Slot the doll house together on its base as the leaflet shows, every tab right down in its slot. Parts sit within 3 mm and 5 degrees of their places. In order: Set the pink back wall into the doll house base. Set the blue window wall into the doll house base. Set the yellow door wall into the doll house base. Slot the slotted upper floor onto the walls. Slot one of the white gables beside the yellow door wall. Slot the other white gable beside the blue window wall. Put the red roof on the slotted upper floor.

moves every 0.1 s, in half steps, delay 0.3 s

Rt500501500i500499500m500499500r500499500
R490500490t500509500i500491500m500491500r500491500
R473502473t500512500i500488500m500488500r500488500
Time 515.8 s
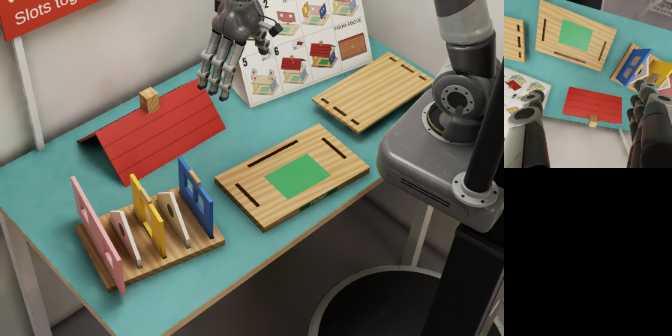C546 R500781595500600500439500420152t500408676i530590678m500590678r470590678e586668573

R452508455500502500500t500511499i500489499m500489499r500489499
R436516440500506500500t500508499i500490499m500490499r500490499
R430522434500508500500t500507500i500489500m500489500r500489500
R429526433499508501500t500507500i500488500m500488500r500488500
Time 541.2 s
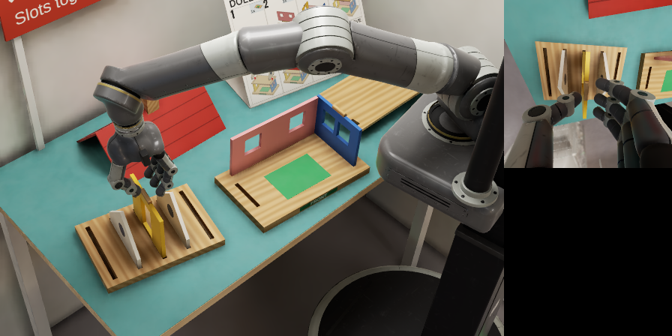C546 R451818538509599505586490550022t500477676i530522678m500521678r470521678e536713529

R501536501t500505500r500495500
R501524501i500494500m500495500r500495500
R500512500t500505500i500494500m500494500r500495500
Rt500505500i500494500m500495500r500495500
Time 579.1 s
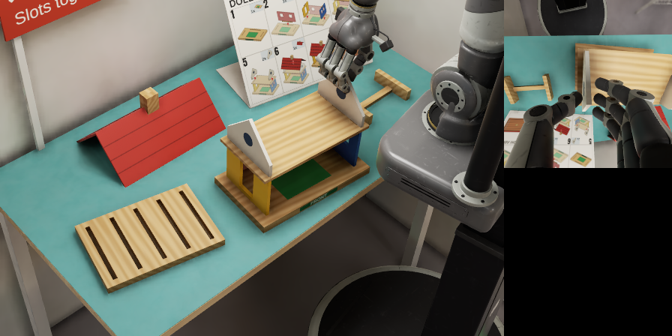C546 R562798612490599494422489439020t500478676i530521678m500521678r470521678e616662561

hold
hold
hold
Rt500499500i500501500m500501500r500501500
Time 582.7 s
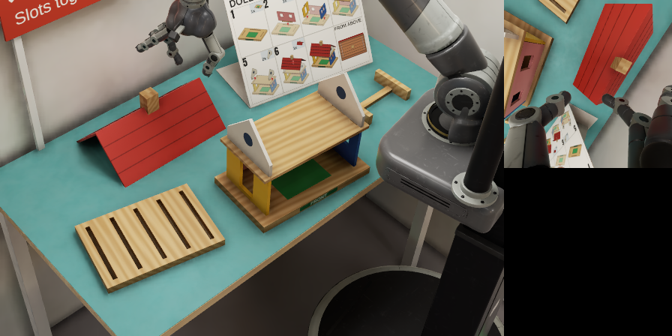C546 R469803625497600502412496548055t500457676i530625657m500536678r470625657e553690583

R424544503500528503500t500502500
R445546502500518503500
R466540500501508501500
R486522500
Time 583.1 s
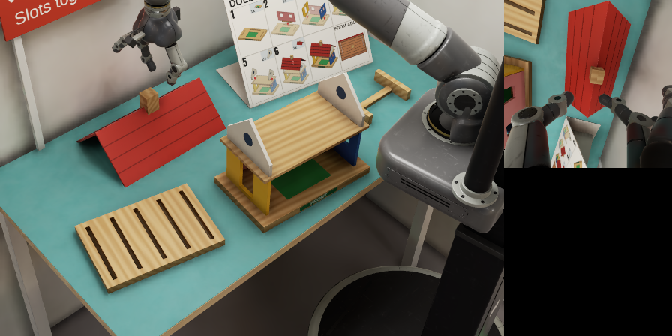C546 R450811626498600502427497569046t500462676i530624657m500531678r470625657e538708584

hold
R500500500500500503500
hold
hold
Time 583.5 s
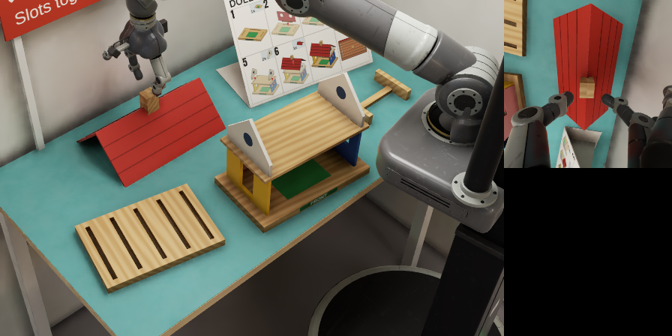C546 R443818626498600503432497573050t500462676i530625656m500535678r470625657e531721585

R500520503
R500540503501500501500
R501550501
R500544500t500504500m500496500
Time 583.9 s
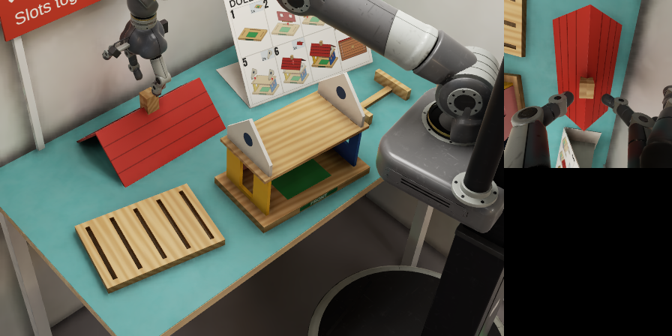C546 R443819626497600503432496573050t500462676i530625656m500535678r470625657e531720585

R501536501t500505500m500495500
R501524501
R500512500t500505500m500495500
Rt500505500m500495500
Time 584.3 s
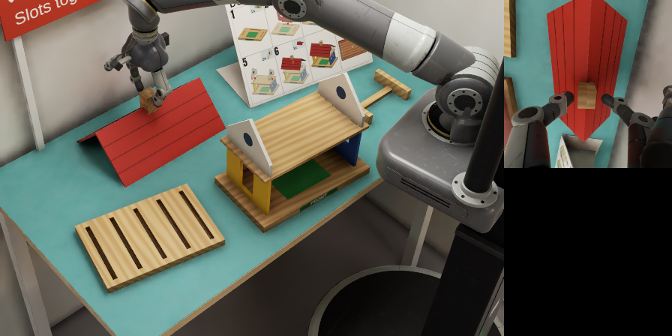C546 R443829626497600503432496573047t500463676i530625656m500534678r470625657e530724585

Rt500505500m500495500
Rt500505500m500495500
Rt500499500m500495500
Rt500499500m500495500
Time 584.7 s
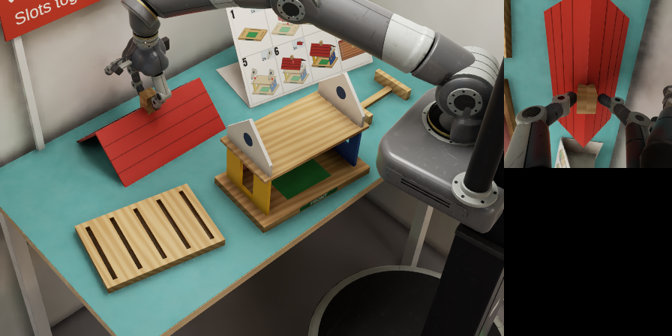C546 R443831626497600503432495573036t500469676i530625656m500528678r470625657e529726586

Rm500495500
R500498500t500505499i500499501m500494498
R501490499t500516495i500497503m500480492r500497503
R501480499t500525491i500494505m500467484r500493506
R500470500t500527489i500493506m500463480r500492507
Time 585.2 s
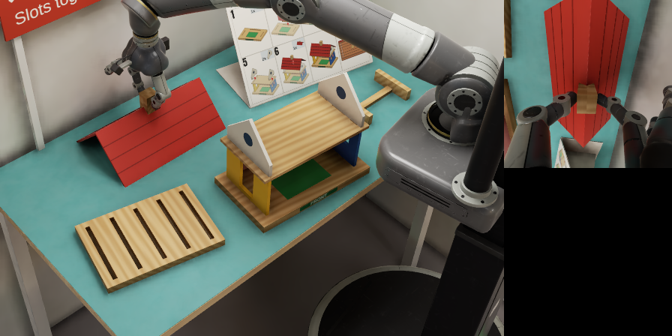C546 R443831626497600503432495573030t500469676i530625656m500522678r470625657e529726586

R501462501t500527489i500492506m500462480r500492506
R500458500t500526490i500492506r500492506
R500462500i500492506r500492506
R501478499i500492505r500492505
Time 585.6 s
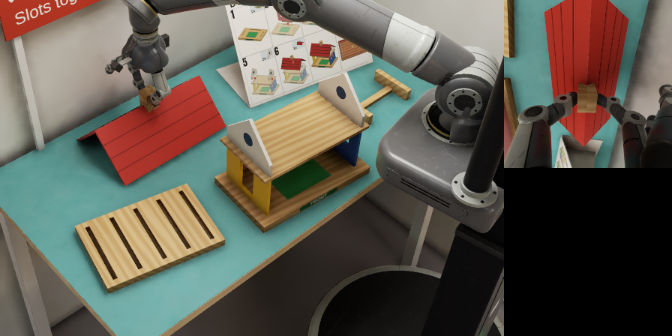C546 R443828626497600503432495573026t500472675i530620661m500521678r470619662e530724585

Ri500492505r500492505
R500498500i500492505r500495503
Ri500492505r500494503
R503494500i500492504r500494503
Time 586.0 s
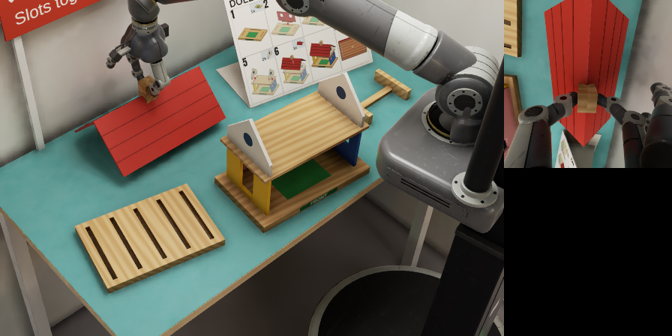C546 R443821626496600503432495573025t500473675i530611667m500521677r470610668e531721585

R517478494i500491504
R532460490i500493503r500495502
R549438481r500495502
R561426478
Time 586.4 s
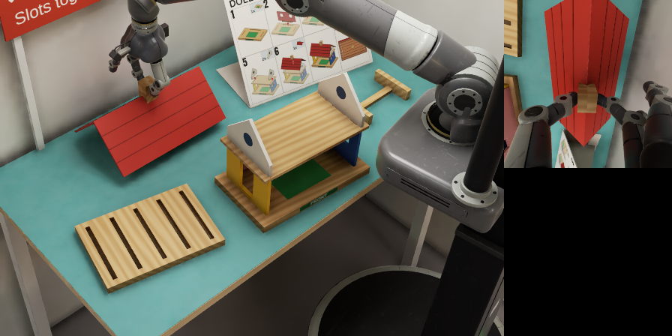C546 R444821626497600503432495573025t500473675i530601673m500521677r470602673e531721585

R566420478499502499500r500497501
R568422477499502499500
R566422475499502499500
R566420475499502499500
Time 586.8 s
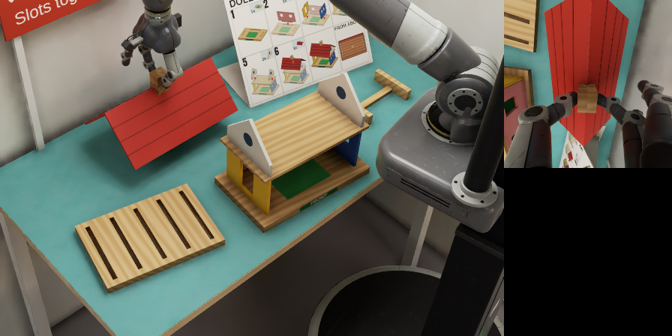C546 R453809623496600504432495573025t500473675i530595676m500521677r470597675e539704581

R568418477499504499500
R568420477
R566420478499502499500
R565420477497504500500
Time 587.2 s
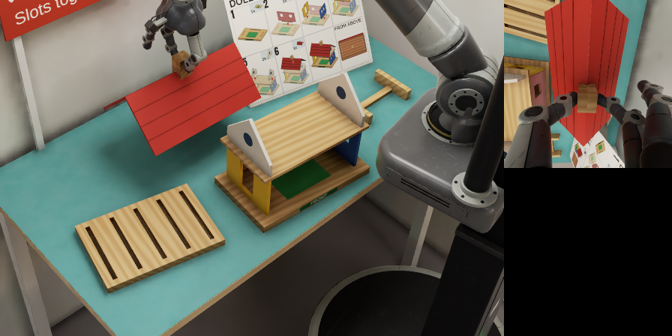C546 R468793618495600503433494574025t500473675i530595676m500521677r470595676e554687575

R568422477
R569424475499504499500
R572428473497504500500
R578436470497504500500
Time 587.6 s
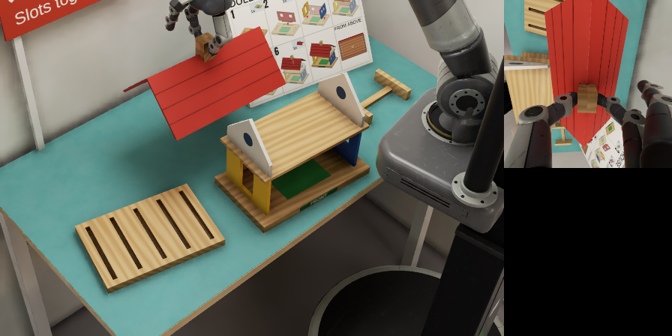C546 R482776613494600503435494576025t500473675i530595676m500521677r470595676e571674570

R583452467
R586470464497502500500
R587494457497502500500
R589516456
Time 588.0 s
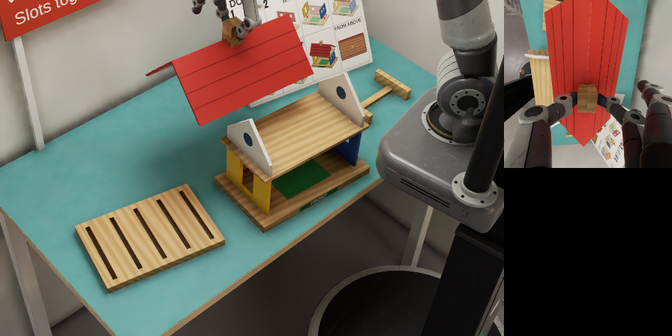C546 R498761607493600502438494578025t500473675i530595676m500521677r470595676e590666566

R585534457499500499500
R579546460
R568556468
R552558478
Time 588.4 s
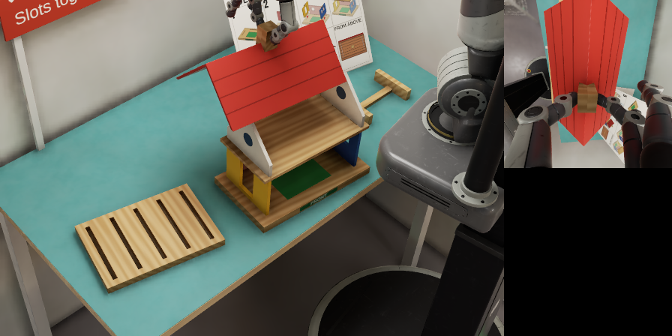C546 R518759598491600501439494579025t500473675i530595676m500521677r470595676e611662562

R531544488
R516528496
R506516500
R503510500
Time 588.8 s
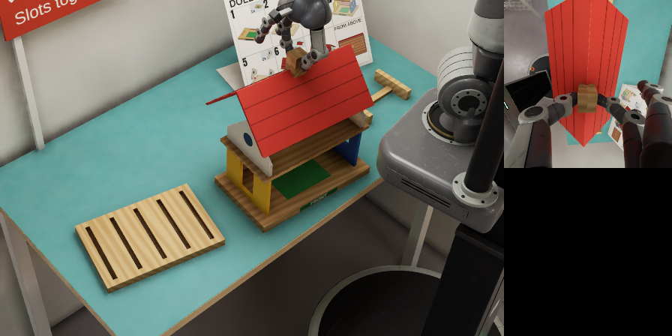C546 R533772592492600501439494579025t500473675i530595676m500521677r470595676e623662560

R500504500
hold
hold
hold
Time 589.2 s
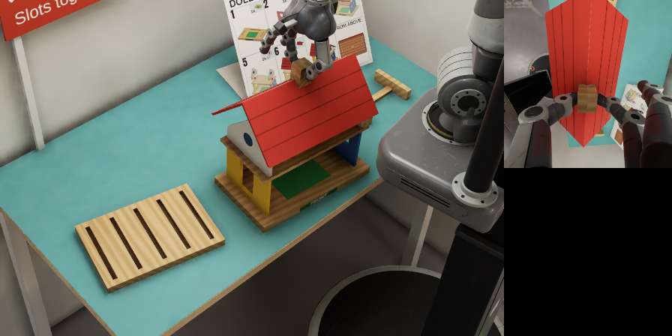C546 R535777591492600500439495579025t500473675i530595676m500521677r470595676e622662560

R501502501500502503500
R501510501499502504500
R503512500
R503512503
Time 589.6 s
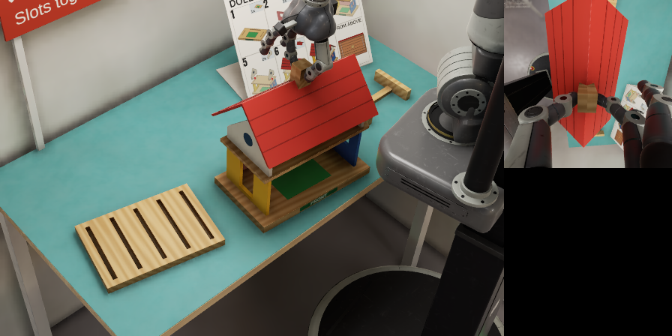C546 R535777591492600500439495579025t500473675i530595676m500521677r470595676e622662560

R504512504
R507512504
R506510503
R500510500501500499500
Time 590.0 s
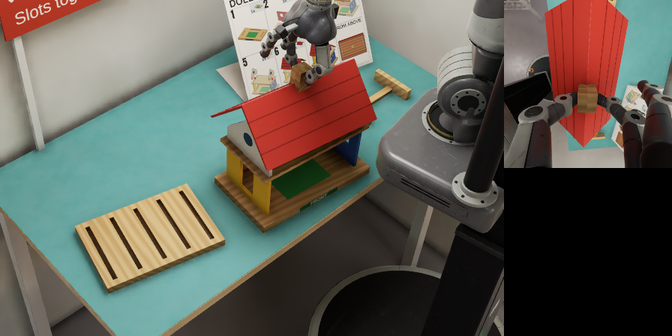C546 R535780591490600500439494579025t500473675i530595676m500521677r470595676e622662560

R497514497504500496500
R496518496504500496500
R496518496504500496500
R496514496504500496500
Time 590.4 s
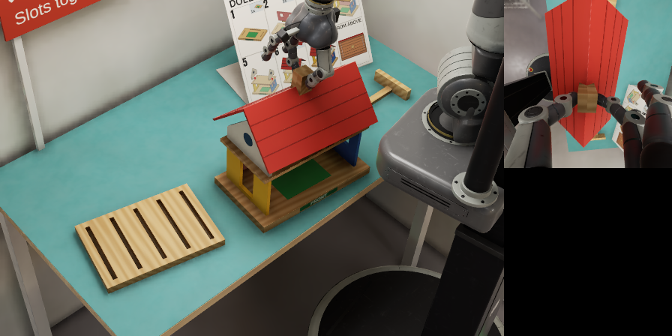C546 R536783592491600500439494579025t500473675i530595676m500521677r470595676e620662560

R497510497
R500508500
R501504501
hold
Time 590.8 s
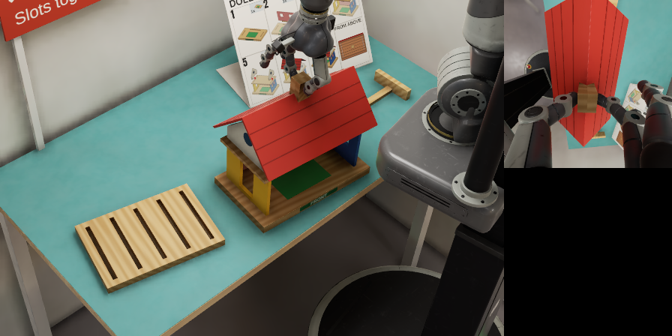C546 R535787591494600504439494579025t500473675i530595676m500521677r470595676e615662561

hold
Rt500513496m500479492
Rt500501500m500499500
Rt500498500m500501500
Rt500497500m500502500
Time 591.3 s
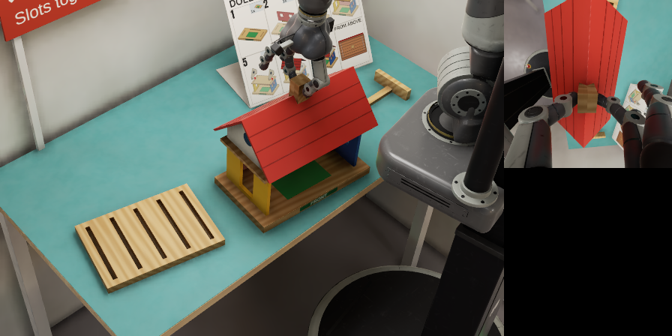C546 R535788591495600504439494579026t500472675i530595676m500521678r470595676e614662561

Rt500497500m500503500
hold
R500496500t500497500i500502499m500504500r500502499
R500482500t500493500i500514493m500510500r500514493
R500464500t500495500i500520489r500520489
R503444500t500496500
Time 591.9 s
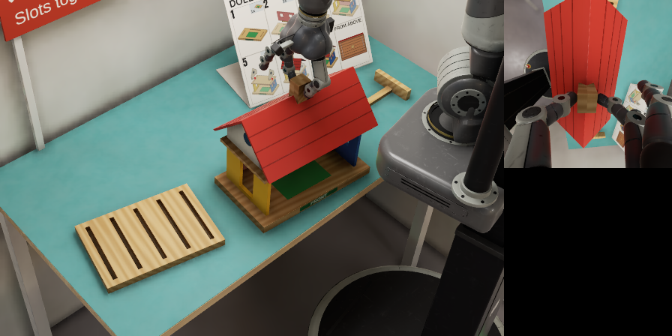C546 R535788591495600504439494579033t500469676i530595676m500525678r470595676e614662561

R500428500i500515489r500516489
R500426500i500512491m500502500r500512491
R500430500t500499500i500510492m500501500r500509493
R500444500r500505496e520500503
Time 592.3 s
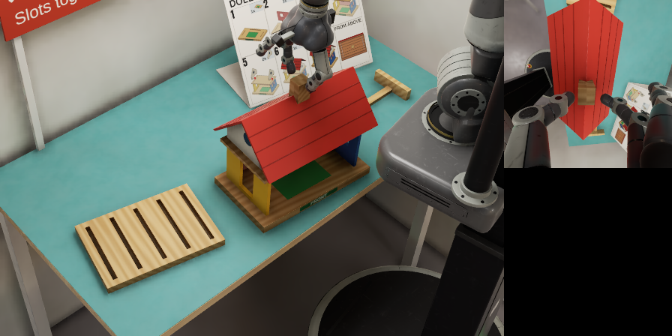C546 R535781591494600504439493579047t500464676i530612667m500534678r470612667e620662560

R499460499e511500506
R497482500
R499494501r500501499
hold
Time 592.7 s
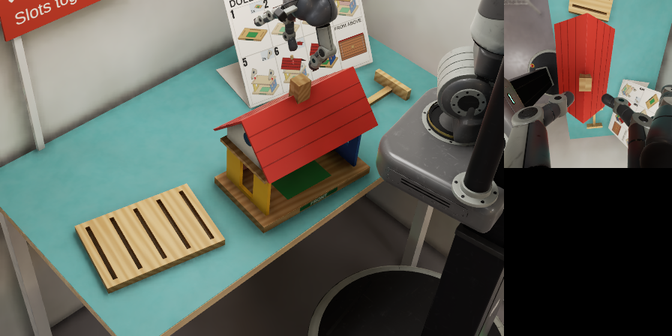C546 R535765591494600504439493579049t500463676i530624658m500535678r470624658e627663559

hold
Rr500502498
hold
hold
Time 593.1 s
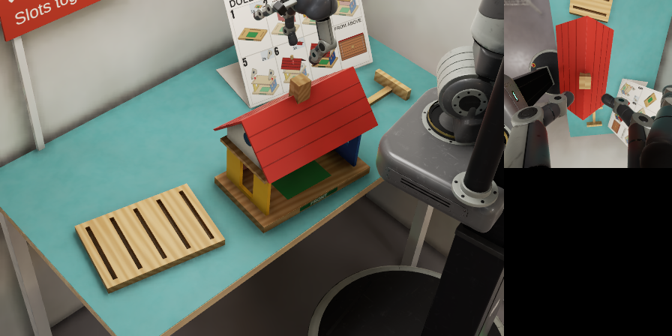C546 R535763591494600504439494579050t500462676i530624657m500535678r470623658e628663559

hold
hold
hold
hold
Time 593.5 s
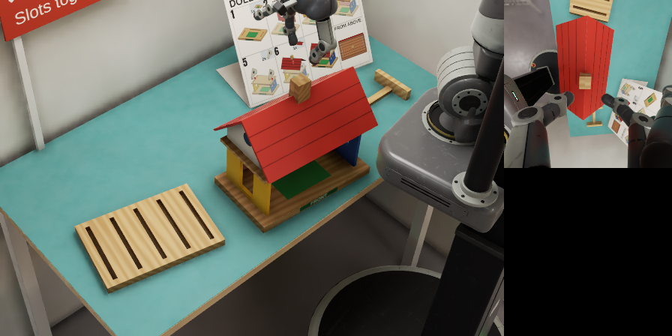C546 R535763591495600504439494579050t500462676i530624657m500535678r470623659e628663559

hold
hold
hold
hold
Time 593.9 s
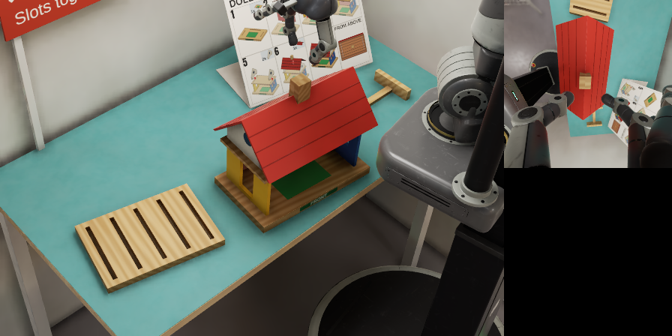C546 R535763591495600504439494579050t500462676i530624657m500535678r470623659e628663559

done
